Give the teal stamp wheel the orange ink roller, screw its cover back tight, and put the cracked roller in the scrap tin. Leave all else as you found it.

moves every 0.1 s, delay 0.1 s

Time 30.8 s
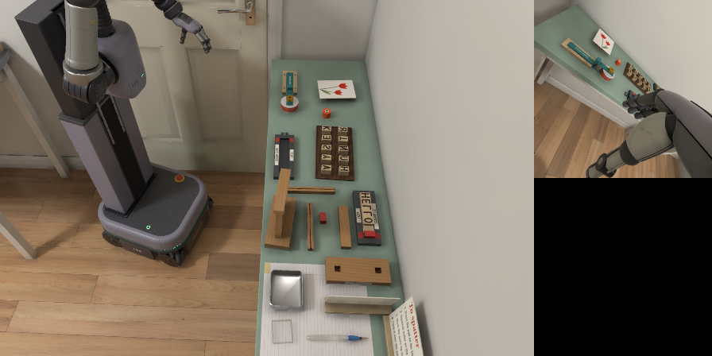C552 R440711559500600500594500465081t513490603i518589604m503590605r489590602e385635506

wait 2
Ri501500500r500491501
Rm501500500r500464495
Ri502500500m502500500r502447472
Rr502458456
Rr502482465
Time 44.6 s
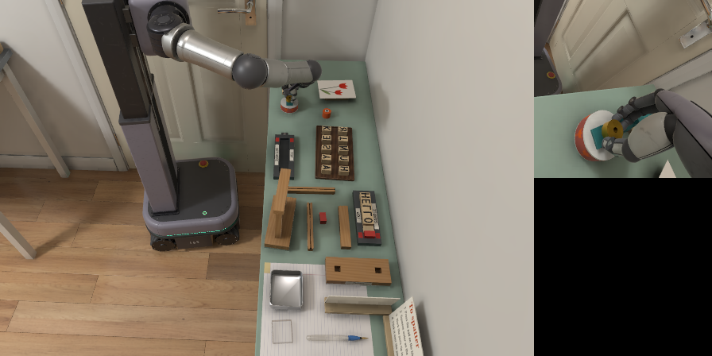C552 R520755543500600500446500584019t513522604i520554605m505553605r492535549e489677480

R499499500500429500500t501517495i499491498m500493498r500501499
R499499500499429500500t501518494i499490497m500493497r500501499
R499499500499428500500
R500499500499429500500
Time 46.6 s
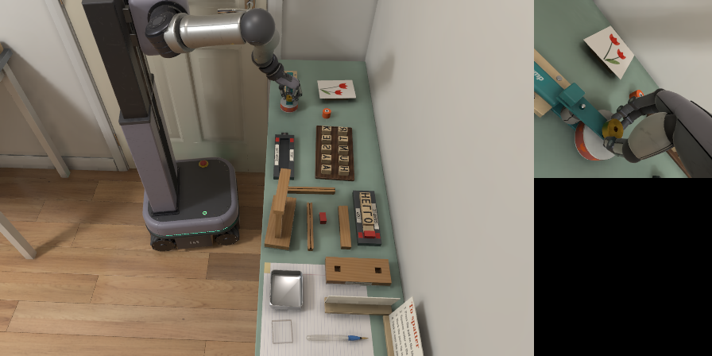C552 R520755543500600500600500500018t513523604i520554605m505553605r491536547e492654494

R499499499501434500500
R499499499500435500500
R499499499500435500500
R500499499499434500500t500517495
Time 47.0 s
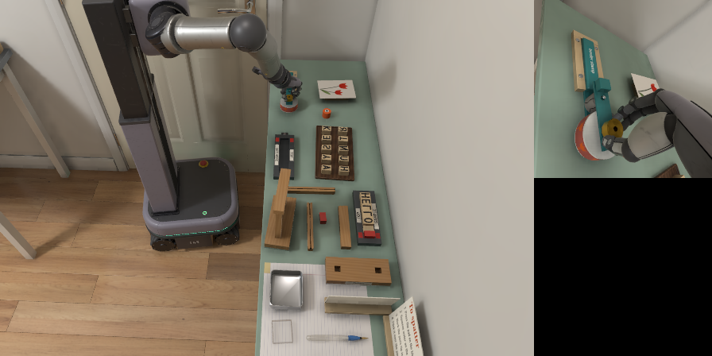C552 R520755543500600501563500577018t514523604i519555605m505553605r491536547e487652483

R500500499499432500500e507519501
R500499499500431500500
R500499501500430500500
R501499501500430500500
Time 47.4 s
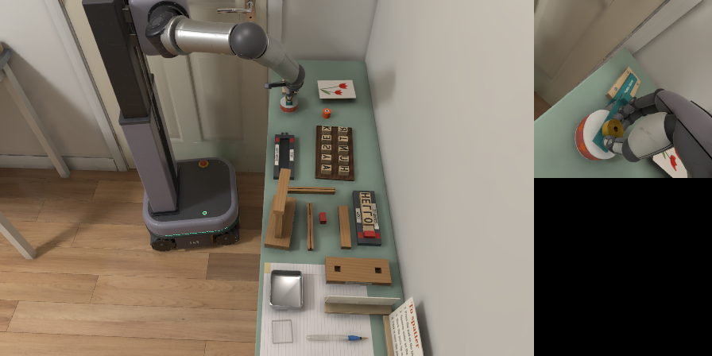C552 R520755543500600500489500599018t513523604i519555605m505553605r491536547e490659485

R501499502500430500500
R500499503500429501500
R499499503500429501500
R499499502500429501500
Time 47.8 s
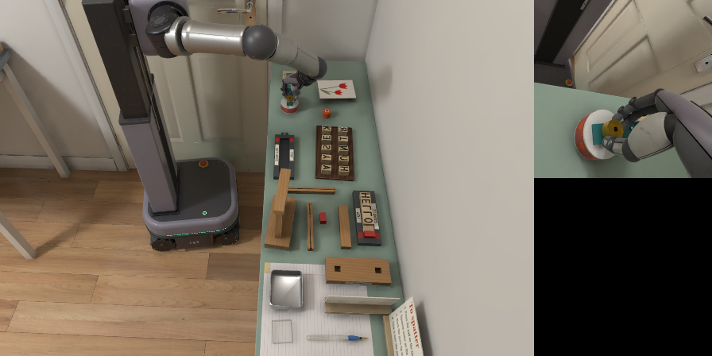C552 R520755543501600500426500567018t513523604i519555605m505552605r491536547e495664494

R499499502500430500500
R499499502500430500500
R499499502500431500500t500517495m500494498
R499499502499437500500
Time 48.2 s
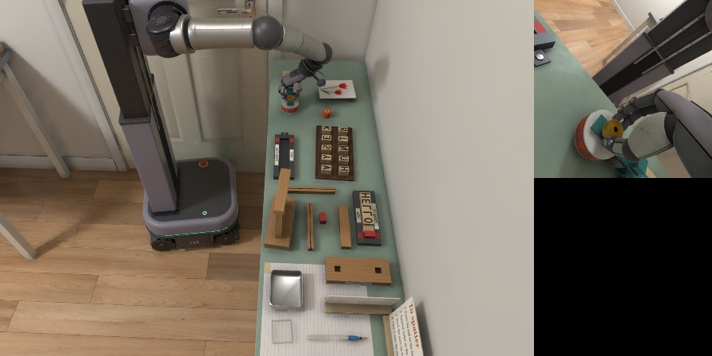C552 R520755543500600501400500490018t513523604i519555605m505552605r491536547e499667510

R499499501500448500500
R499499501500464500500
hold
R499499501500492499500
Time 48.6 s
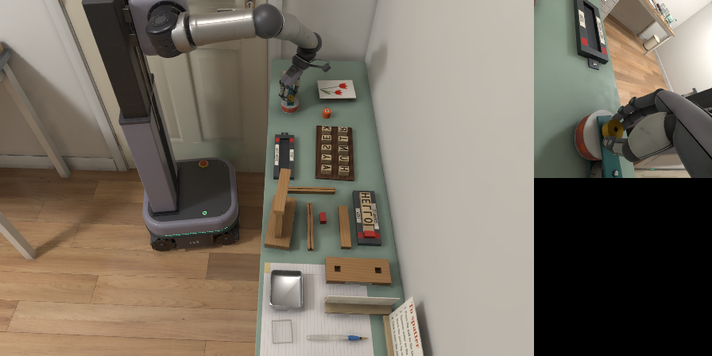C552 R520755543499600500426499432018t513523604i519555605m505553605r491536547e499665519

hold
hold
hold
R500500501500501500500t500513497i499491498m500495498
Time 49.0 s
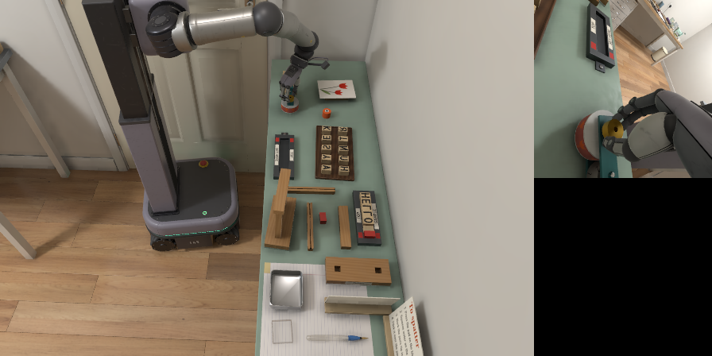C552 R520755543500600500431500427018t513523604i519555605m505553605r491536547e498664520

R500500501500502500500t500504499i500497499m500498499
R500500501500503500500t500499500i500501500m500501500
R499499501500506500500t500498500i500502500m500502500
R499499501500515500500t500497500i500503500m500503500
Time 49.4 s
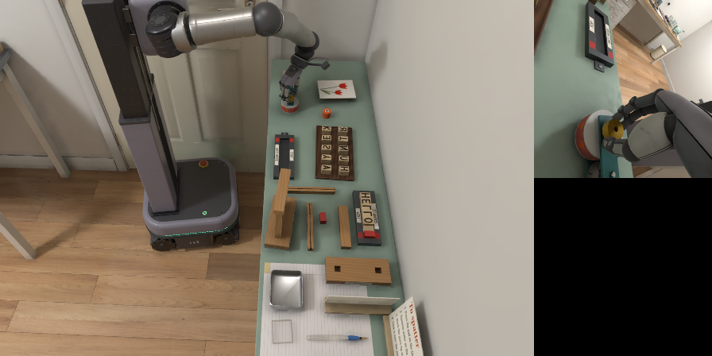C552 R520755543500600500430500429021t513521604i520557605m505554605r491536547e499664520

R499499501500527500500t500496500i500504500m500504500
R500499500500543500500t500494500i500507500m500509500r500499504
R500499500500557500500t500495500i500505500r500498505
R500499500500566500500r500498506
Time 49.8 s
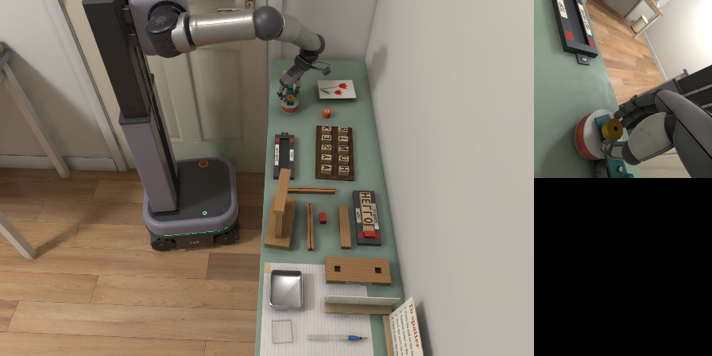C552 R520755543500600500406500466034t512516604i520563605m505563605r492535550e499666515

R499499500500570500500r500499505
R499499500500571500500e492498451
R498499500500571500500
R499499501500570500500r500500501
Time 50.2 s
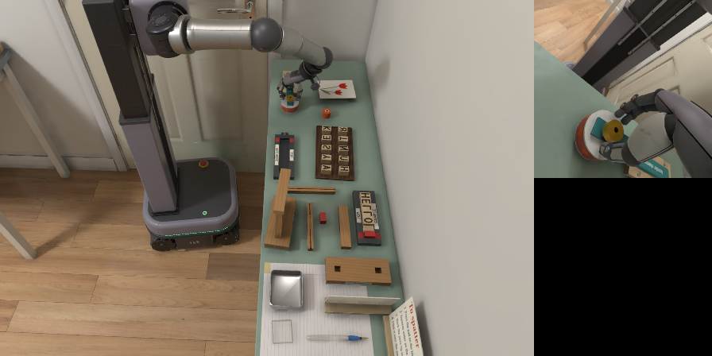C552 R520755543500600500407500536037t512515604i520564605m505564605r492534555e498666504

R499498500500570501500
R499499500500570501500
R499499499500571500500
R498499499500570500500
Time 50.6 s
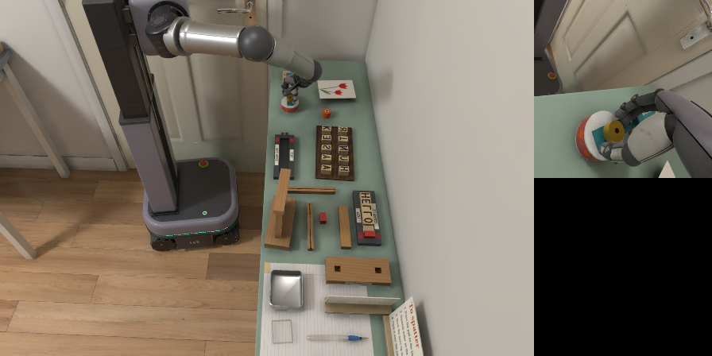C552 R520755543499600499473500596037t512514604i520564605m505564605r492534555e490660485

R499499499500569499500
R499499500500566499500
R500500500500563499500
R500500501500560499500e503487514
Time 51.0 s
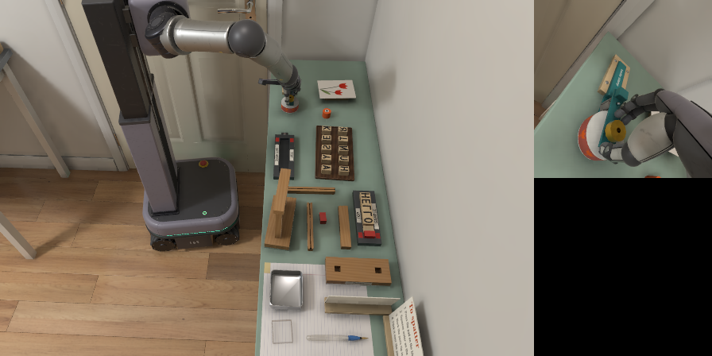C552 R520755543499600500541500591037t512514604i520564605m505564605r492534555e487654482

R499500500500560500500
R499499500499560500500e510500521
R499499501499561500500
R499499502498564500500
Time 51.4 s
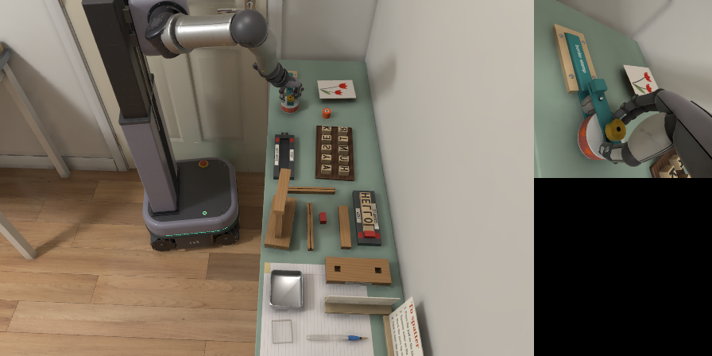C552 R520755543499600501591500542037t512514604i520564605m505564605r492534555e488651488

R498500502499566500500
R498500502499569499500e517517537
R499499502499570499500
R499499501499570500500
